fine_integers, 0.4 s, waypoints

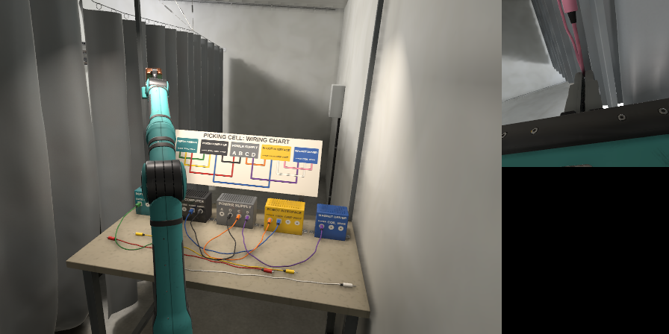R 891 262 559, 92 34 -21, -35 94 0, 2. Base. Camera -642 -194 721, 95 -1 -31, 0 -100 3
89082,26219,55943,-3186,17593,2557,239,0,0,0

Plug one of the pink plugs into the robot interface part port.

89031,26270,57335,-3175,17520,2562,0,16,2,-1
